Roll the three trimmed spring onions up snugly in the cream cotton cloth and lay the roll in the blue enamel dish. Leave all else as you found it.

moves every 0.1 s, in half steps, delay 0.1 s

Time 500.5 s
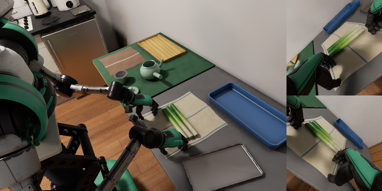C542 R498670356501600501585499552044t514517624i521576625m503576625r488577621l473579609e427625274 L476670401500600500407500464045t514483625i521423625m504423625r488423622l472421609e379635434

Rt501500501m501500500 Lt501500500
Rt501502501i500498501m501498500r500498500l500498500 Lt501498500i500502500m500502500r500502500l500502500
R502504501t501505500i500498500r500494500l500494500 L499506502t501495499m500501500r500506500l500505500
R502506501t501511498i500495499m500497499r500494500 L501508503t501489499i500505500m500502500
R504508502t502517497i500492499m500495499r500495500l500495500 L504508502t501484497i500507499m500503499l500504500
Rr500497500l500497500 L504508502i500507499r500502500l500503500
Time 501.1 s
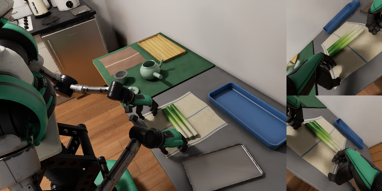C542 R498670356501600501585499552035t515523624i521573625m504574625r488572621l473573609e427625274 L476670401500600500407500464037t515477624i521425625m504425625r488428622l472425609e379635434

R504506502t501509498i500495499m500496499r500497500l500497500 Lt501490498i500507499m500504500r500503500l500504500
R502506501t500505499i500495499m500496500r500496500l500496500 L501506503i500506499m500504500r500504500
Rt500504499i500495499m500496500r500496500l500496500 Lt500496500m500504500l500503500
R503504499 L501506503t500497500i500505500m500504500r500503500l500503500
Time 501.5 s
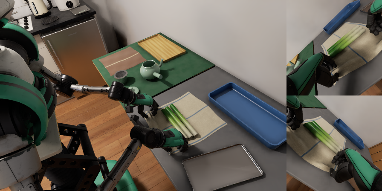C542 R499670356501600501585499552017t516536621i521566624m504568624r488567621l472569609e427626274 L477670401501600500407501464018t516465621i521433624m504430624r488432622l472429609e379635434

Rt500503500i499497500m500497500r500497500l500497500 Lt500497500r500503500l500503500
R503504499i499497500 L502506501t500497499i500504500m500503500r500504500l501504500
R502504501t500503500i500497500m500498500r500497500l500497500 Lt500497499i500504499m500503500
R502504501i500497500m500498500r500497500l500497500 L501506503t500497499i500504499m500503500r500503500l500503500
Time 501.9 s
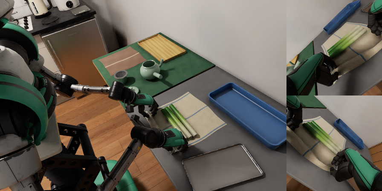C542 R499670357501600501585499552010t516539621i521562624m504565624r488564621l472566609e428626274 L477670401501600500407501464011t516461621i521436624m504434624r488436622l472434609e379635434

R503504499t500503499i500497500m500498500r500497500 L501506503i500503500
R503506499m500498500l500498500 L501506503t500498500r500502500l500502500
Rt500502500i500498500r500498500l500498500 Lt500498500i500502500m500501500
R502506501t500502500m500498500 L501506503t500498500i500502500r500502500l500502500
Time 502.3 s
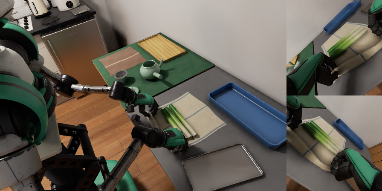C542 R500670357501600501585498552004t516542620i521559623m504562623r488561621l472563609e428626275 L478670402501600500407501464005t516459621i521440623m504437624r488438622l472436609e380634434

Ri500498500 Lt500498500i500502500m500501500
R503506499t500502500m500498501r500498500l500498500 L501506503t500498500i500502500m500501501r500502500l500502500
Ri500499500 Li500502500m500501501
Rt500502499i500498500m500499500r500498500 Lt500498499m500501500r500502500l500502500
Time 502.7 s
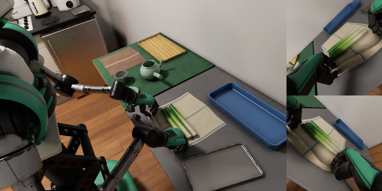C542 R500670357501600501585498552000t516543621i521557623m505559623r488559621l472561609e428626275 L478670402501600500407501464001t516457621i521442623m504439624r488440622l472438609e380634434

R501506498t500503499m500499500r500498500l500498500 L499508502t500497499i500502500m500501500l500502500
Ri500498500 Lm500501500r500502500
hold
Rt500503499i500498500m500499500r500499500 Li499502500m500501500
Ll500501500
hold
Rt500504499m500499500l500499500 L499508502t500496499
Ri500498499r500499500 Li500503499m500501500
Ri500497499m500499500 Lr500501500
Rt500504499m500498500l501499500
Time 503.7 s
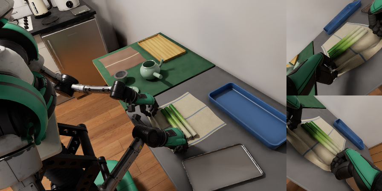C542 R500670357501600501585498552000t516544621i521556624m505557624r488555621l472557609e429626275 L479670402501600500407501464000t516457621i521443624m504442624r488443621l472441609e380634434

Ll500501500
hold
R502504501r500499500l500499500 L499504502
R504500502 L503500503
R510490502t500504498i499496499 L508492506
R515480506 L514480508m500501500
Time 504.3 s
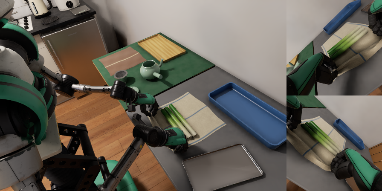C542 R501670357501600501585499552000t516545621i521556624m505556624r488554621l473556609e429626276 L479670402500600500407500464000t516456621i521443624m504442624r488444621l472442609e380634434

R515476506t500504499 L514476508
R511480505i500497499m500499500 L510480507
R507488503 L506488502i500504499r500501500
R504494502t500495503i501499501m499498501r500496500l500495500
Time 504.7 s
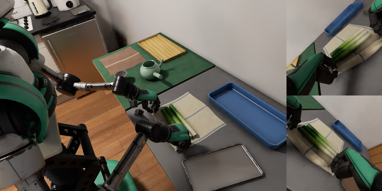C542 R504666359501600501585499552000t515546621i520555624m505555624r488554621l473556609e432626277 L482666404500600500407500464000t516456621i521443624m504443624r488444621l472442609e383633434

Rt500496503 Lt500495498
Ri500498501m500497501r500496500l500495500
Rt500502501i500496500m500496500r500496500l500497500
Rt500504500i500496500m500496500l500498500
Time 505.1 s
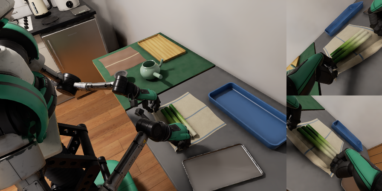C542 R504665359501600501585499552000t515541624i521555625m504553625r488550621l472551609e432626277 L482666404500600500407500464000t516456621i521443624m504443624r488445621l472442609e383633434

Rt500505500i500495500m500495500 Lt501496499
Rt500493500i500505500m500507501r500511501l500510500
Rt500487499i500508499m500512500r499519502l499515501 Lm500501500
Rt500487499i500512499m500513499r500515500l500517500 Lt501495498i500505499l500501500
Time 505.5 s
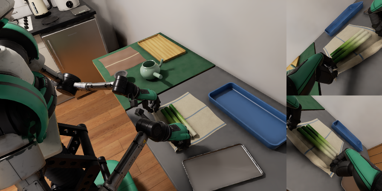C542 R504665359501600501585499552000t515540625i521554626m504553626r487553622l472554609e432626277 L482666404500600500407500464000t516456621i521442624m504443624r488445621l472442609e383633434

Rm500509500r500508499l501510500
Rm500505500r500503499l501505499 Lr500501500
Lm500501500
Rr500501500
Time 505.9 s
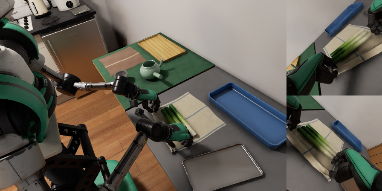C542 R504665359501600501585499552021t515529624i521565625m504565625r487566622l472568609e432626277 L482666404500600500407500464000t516456621i521443625m504443624r488445621l472443609e383633434

hold
Ll501501500
R498500499
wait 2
R500500500499500502500
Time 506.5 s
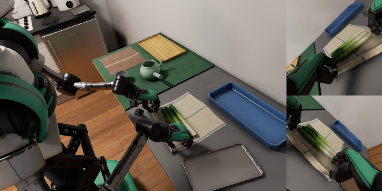C542 R504666359501600501585499552022t515529624i521565625m504565625r487566622l472568609e432626277 L482666404500600500407500464000t516456621i521443625m504444624r488446621l473444609e383633434

Li499505498
R498502499
R498504499 Lt501494498
R498510499
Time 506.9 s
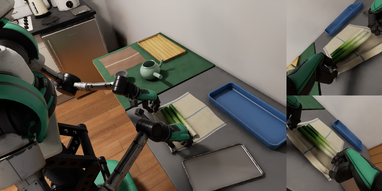C542 R503666358500600500585500552022t515529624i521565625m504565625r487566622l472568609e432626277 L482666404500600500407500464000t515456621i521443624m504444624r488446621l473444609e383633434

R500518500
R500522500m500499500r500499500l500499500
R500520500 Lm500501500
R500514500t500502500r500495500l500495500
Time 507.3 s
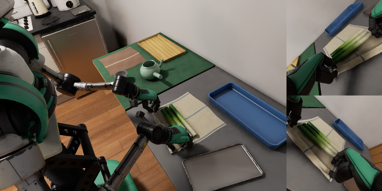C542 R503670358500600500585500552022t515529624i521565625m504565625r487566622l472568609e432627278 L482666404500600500407500464000t515456621i521443624m504444624r488446621l473444609e383633434

R500510500t501507498i499497499r500495500l500495500
R502510501t501512497i499494499m500498499 L502500501r500501500
R504510502t502514496i499493498m500497499
Rt501509498
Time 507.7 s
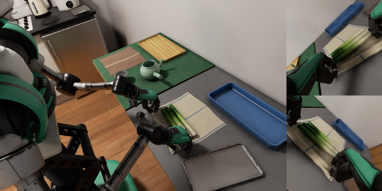C542 R504670359500600501585500552011t515536622i521561624m504563624r487561622l472563609e432627278 L482666404500600500407500464000t515456621i521443624m504444624r488446621l473444609e383633434

R500508500t501505499m500498500r500499500l500499500
Ri500498500r500498500l500498500
Rt500502499
Ri500498500m500499500r500498500l500498500
R501508498t500502500
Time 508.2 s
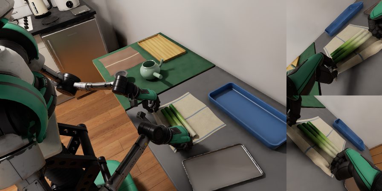C542 R504670359500600501585499552000t517544620i520557623m504560624r487559622l472561609e432627278 L482666404500600500407500464000t515456621i521443624m504444624r488447621l473444609e383633434

hold
Ri500498500r500499500l500499500
Rt500503499m500499500r500498500
R499506497i500498500l500498500
R497504497
Rt500503499
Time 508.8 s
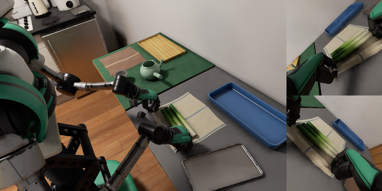C542 R505670359500600501585499552000t516544621i520556623m504558623r487556622l472559609e432627278 L482666404500600500407500464000t515456621i521443624m504444624r488447621l473444609e383633434

R498502499i500497499m500499500
R498498499
R498496499r500499500
R499492497t500503499
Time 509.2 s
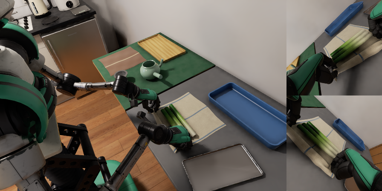C542 R504670359500600500585500552000t516545621i520556624m504557623r487556622l472558609e432627278 L482666404500600500407500464000t515456621i521443624m504444624r488447621l473444609e383633434

R498488499
R498484499l500499500
R498480499m500499500
R498484499
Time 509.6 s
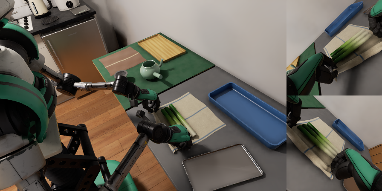C542 R504668359500600500585500552000t516545621i521556624m504557623r487555622l472557609e432627278 L482666404500600500407500464000t515456621i521443624m504444624r488447621l473444609e383633434

R498490499t499492504i500503502m500502502r500498500l501498500
Rt499494504i500501502m500499502r500496500l501496500
R500498500t500496503i500499501m500498501
Rt500502501i500496500m500496500l500498500
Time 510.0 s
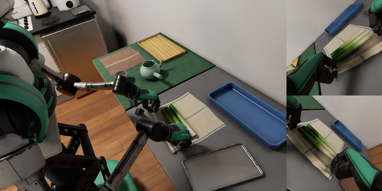C542 R504666359500600500585500552003t515540624i521558625m504558625r487553622l473555609e433626277 L482666404500600500407500464000t515456621i521443624m504444624r488447621l473444609e383633434

Rt500504500i500495500m500495500
Rt500503500i500495500m500496500
R500500500501500498500t501503499i500499499m501500500
Rt501509497i500496498m500499499
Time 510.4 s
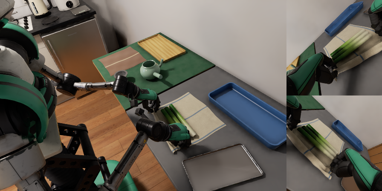C542 R504666359500600500585500552000t515542625i521554626m504552625r487551622l473553609e433626278 L482666404500600500407500464000t515456621i521443624m504444624r488447621l473444609e383633434

hold
Rt501504499i500497500m500499500
Rt501497500i500502500m500505500r500506501l499505501
R497500501t500485501i500512500m500509500r500515501l499515501
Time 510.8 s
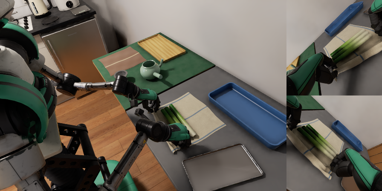C542 R504666359501600501585499552000t515544624i521554626m504553625r487551622l473553609e432626277 L482666404500600500407500464000t515456621i521443624m504444624r488447621l473444609e383633434

R496500500t500478500i500516500m500519500r500520501l499520500
R495500502500498500500t500480500i500517500m500515500r501513499l501515499
R495498502m500511501r500509499l501509499
R493498501r500505499l501504500
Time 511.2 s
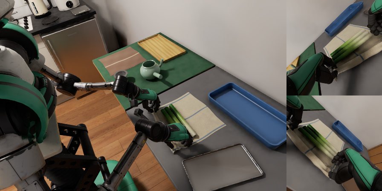C542 R503666359501600501585499553033t515523624i521571626m504570625r488570622l472572609e432626277 L482666404500600500407500464000t515456621i521443624m504444624r488447621l473444609e383633434

R494500499i500501500m500502500
R496500500500498500500l500501500
R495498502
R493498501
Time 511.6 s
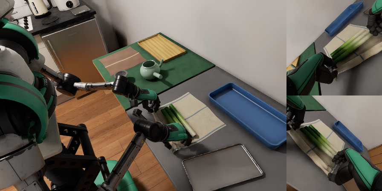C542 R502666359501600501585499553038t515520624i521573625m504573625r487574622l472575609e432626277 L482666404500600500407500464000t515456621i521443624m504444624r488447621l473444609e383633434

R493500501
R493500501
R493500501500498500500
R493500501
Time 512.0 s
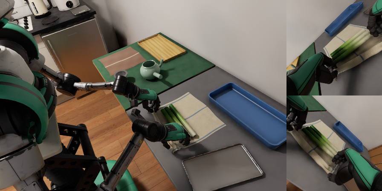C542 R500665359501600501584499554038t515520624i521573625m504573625r487574622l472575609e431626276 L482666404500600500407500464000t515456621i521443624m504444624r488447621l473444609e383633434

R495504502
R495508502
R497514501
R498520499t500501500i500499500r500499500
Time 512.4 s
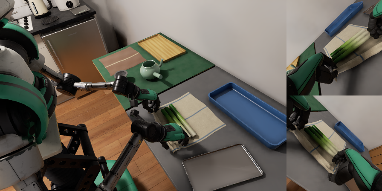C542 R499667360501600501584499554038t515520624i521573625m504573625r487574622l472575609e430626276 L482666404500600500407500464000t515456621i521443624m504444624r488447621l473444609e383633434

R500522500
R500520500500498500500t500502500i500498500m500498500r500498500l500498500
R502512501t500504500i500498500m500499500r500494500l500494500
Rt501509499i500496499m500498500
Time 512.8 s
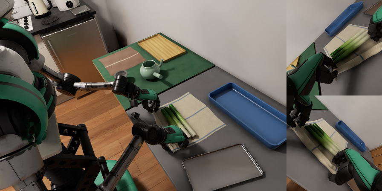C542 R499670360501600501584499555037t515520624i521572625m504572625r487573622l472574609e429627277 L482666404500600500407500464000t515456621i521443624m504444624r488447621l473444609e383633434

R504510500t501515497i500493498m500497499
R506510501t501512498i500495499r500498500l500498500
R506510501t501512498i500496500r500498500l500498500
R504508500t501508499i500497500m500498500r500497500l500497500
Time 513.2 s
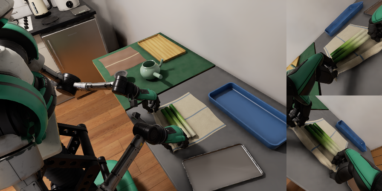C542 R500670360500600501583499555021t516531622i521565624m504569624r487567622l472569609e430627277 L482666404500600500407500464000t515456621i521443624m504444624r488447621l473444609e383633434

R503508499i500497500m500498500
R503508499t500505499i500497500m500497500r500497500l500497500
R503508499t500504499i500497500m500497500r500497500l500497500
R503508499i500497500m500497500r500497500l500497500
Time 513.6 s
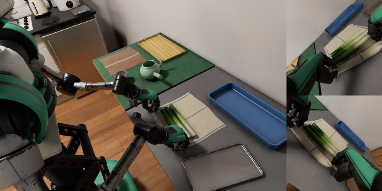C542 R501670361501600501583498555011t516538621i521561623m504566624r487564622l472566609e430627277 L482666404500600500407500464000t515456621i521443624m504444624r488447621l473444609e383633434

R503508499t500503499r500497500l500497500
R503508499i500498500m500498501
Rt500502500r500498500l500498500
R503508499t500502500i500499500m500499500
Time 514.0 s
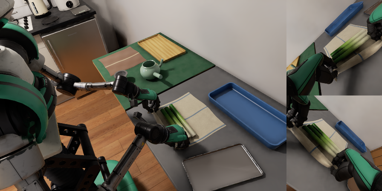C542 R502670361501600501583498555004t516541620i521558623m504562623r488561622l472562609e431627278 L482666404500600500407500464000t515456621i521443624m504444624r488447621l473444609e383633434

Ri500499500m500499500r500498500l501498500
R503508499t500503500i500499501m500499501r500498500
hold
Ri500499500l500499500
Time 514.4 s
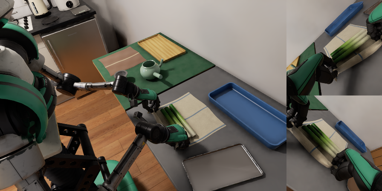C542 R502670361501600501583498555002t516541621i521556623m504560623r488558622l473560609e431627278 L482666404500600500407500464000t515456621i521443624m504444624r488447621l473444609e383633434

R501508498t500505499i500498500m500498501r500498500l500497500
Rm500498500r500497500
R501508498
Rt501506498i499497499m500498500r500498500l500498500
Ri499496499
hold
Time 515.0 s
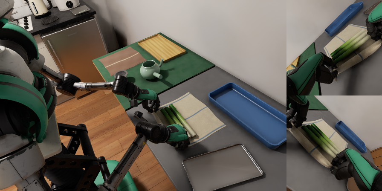C542 R502670361501600501583498555000t515541622i521555624m504558624r488555622l473557609e431627278 L482666404500600500407500464000t515456621i521443624m504444624r488447621l473444609e383633434

Rt501507498i500496499r500499500
hold
Rm500498500l500499500
Ri500496499r500499500
hold
R499506497t501508497
R499504497i500495498
R501500498m500498499
R501496498
R500490500500502500500
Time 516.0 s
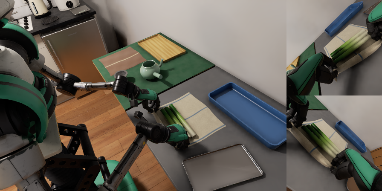C542 R502670361501600501584499555000t516542622i521555624m504557624r488553622l472555609e432627278 L482666404500600500407500464000t515456621i521443624m504444624r488447621l473444609e383633434

R500482500 L500498500500502500500
R500478500500502500500i499495499
R500482500 L500498500500502500500
R500488500499502502500
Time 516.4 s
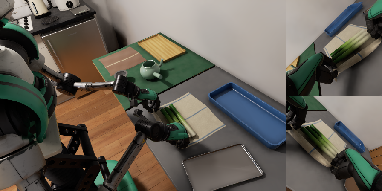C542 R502667361501600501584499554000t516542622i521555624m504556624r488553622l472555609e432627278 L482666404500600500407500464000t515456621i521443624m504444624r488447621l473444609e383633434

R500494500m500498500r500499500l500499500
Ri500494498
hold
Rt501508497
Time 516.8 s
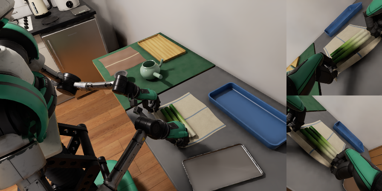C542 R502665361500600500585500553000t515542622i521555625m504556624r488552622l472554609e433627279 L482665404500600500406500465000t515456621i521443624m504444624r488447621l473444609e383633434

Ri499494498
R502498501m500498499 L502498501
R509496504 L510490507
R517492507t501509497 L521482511
R525490513l500499500 L534478517
R532488516 L541482520
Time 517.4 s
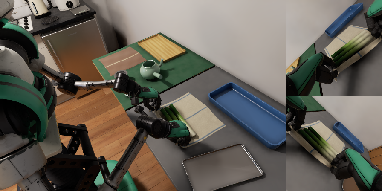C542 R504665362500600500585500553000t515542622i521555625m504555624r488552622l472554609e434627280 L484664405500600500406500465000t515456621i521443624m504444624r488447621l473444609e385632434

R536492518r500499500 L545490522
R534496517 L545500522
R530500515t501503499i500498499m500501500r500503500l500504500 L541510522t501500500i500502499m500498500r499497500l499497501
R528502512t500493501i500505500m500507501r500509500l500508500 L536514518t500510502i500496501m500493501r499491500l499492501
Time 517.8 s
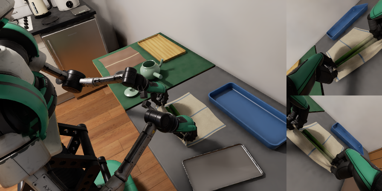C542 R511663365500600500585500553000t515542622i521555625m504555624r488552622l472553609e440627285 L493662409500600500406500465000t515456621i521443624m504444624r488447621l473444609e392629434

R518500508t500486502i500510500m500510501r500510500l500511500 L522508509t500516503i500492501m500491501r500491500l501491500
R507496503t500485502i500511501m500509501r500509500 Lt499516503i500491501m500492501r500490500l501492500
R500494500i500507500r500508500l500508500 L500496500t499509501l500494500
R497494501501498498500t500496500 L498494499501502498500i500498500
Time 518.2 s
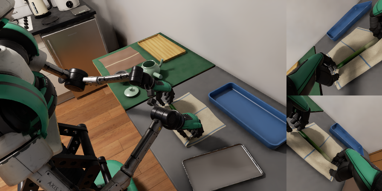C542 R515663367500600500585500553019t515531624i521564625m504565625r488561621l472564609e442627288 L498663412500600500406500465018t515469624i521436625m504435625r487437621l473435609e396628433

R493496506501490498500 L497494492501512498500t500501500
R491498511501478498500 L494496482501524498500
R489498515501470498500 L493498475499530497500
R488498517503466499500 L492500473499534497500
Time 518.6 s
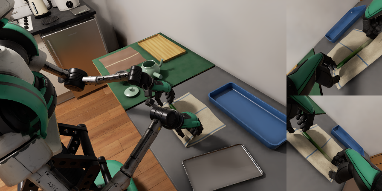C542 R514662368501600501580499560025t515527624i521566625m504566626r487567621l472568609e443627287 L498662410501600501404501473024t515473624i521434625m504434625r487434621l472432610e395628434

R487498516503464499500 L492500473501536498500
R489500515503466497500 L493500475501534498500
R496510514503476499500 L500508485499522497500
R506516511500488500500 L508516497498512499500
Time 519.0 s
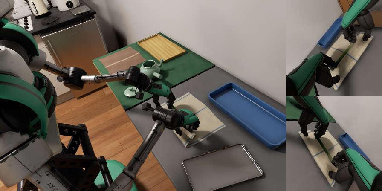C542 R512662372502600503563497578025t515527624i521567625m504566626r487567621l472568609e445624285 L496663404503600500400503498024t515473625i521434625m504434625r487433621l472432610e393628437

R519512512 L518514508
R527504514 L528504512
R530502515 L530500515
R532500516 L532500516
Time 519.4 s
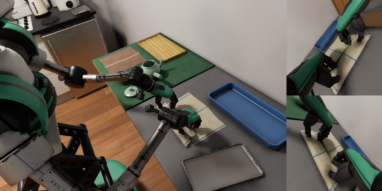C542 R515665375502600502558497581025t515527624i521566625m504566626r487567621l472568609e448624288 L500665405503600500400503503024t515473625i521434625m504434625r487433621l472432610e395626438

R533498514 L532500516
R531498513 L530500515
R533498514500502500500 L532498518501498498500
R536494513500506500500t500498500i500502500m500503499r500503500l500503500 L533494520501494498500t500502500i500498500m500498500r500497500l500497500
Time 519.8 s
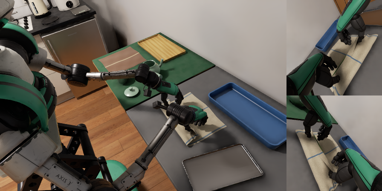C542 R522665378502600503558497581025t515527624i521566625m504566626r487567621l472568609e452623294 L507665408503600500400503503024t515473625i521434625m504434625r487433621l472432610e400624437

R541482511501512498500 L535484526500488500500i500497500m500497500
R547474507501518498500t500497500i500503500m500503500r500503500l500503500 L534476532500482500500i500498500m500498500
R550474504500526500500t500496500i500504500m500504500r500504500l500504500 L534474536500474500500t500504500i500496500m500496500r500496500l500496500
R553480503499532502500r500503500 L535478539500468500500t500502500i500498500m500498500r500498500l500498500
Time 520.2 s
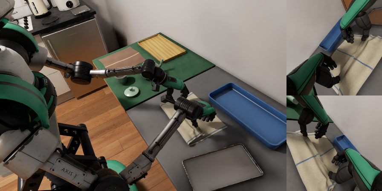C542 R530662380502600503565497576029t515525624i521569625m504569625r487570622l472571609e456622300 L514662414503600500400503495028t515475625i521431625m504431625r487431621l472429610e406620435

R552484505499534502500t500494500i500506500m500506500r500506500l500506500 L536484537499466502500t500507500i500494500m500494500r500494500l500494500
R548488505498532499500t500497500i500503500m500503500r500502500l500503500 L535490535501468503500t500502500i500499500m500499500r500499500l500498499e536468487
R535492504498524499500t500496500i500504500m500503500r500504500l500504500 L528492527502476501500t500505500i500495500m500495500r500495500l500495499e528470495
R523496503500516500500r500502500 L516494518502484501500i500497500m500497500e518478499
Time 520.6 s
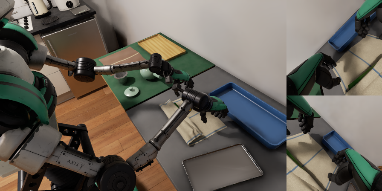C542 R541658381501600501581498559040t515520624i521574625m504575625r487575622l472577609e460620308 L521659422501600500404501472038t515480625i521427625m504426626r487426621l472424610e413614432

R511496500 Le508488501
hold
hold
hold
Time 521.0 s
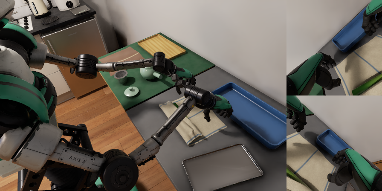C542 R544658382501600501585498553044t515518624i521576625m504576625r487577622l472579609e461619311 L523658424501600501406501465044t515482625i521424625m504424626r487423621l472421609e416611432

R490502498500496500500i500501500r500499500l500499500 L494502493501504498500i500501500m500501500r500501500l500501500
R476502494500492500500t500503500i500498500m500498500r500497500l500498500 L485502485501512498500t500496500i500503500m500503500r500503500l500504500
R455506487501484498500t500502500i500500501m501500500r500496500l500496500 L470504470500522500500i500502500m500501500r500504500
R441506481501478498500t500506499i500497500m500499500r500496500l500495500 L458506456498530499500t501491498i500504499m500502499r500506500l500505500
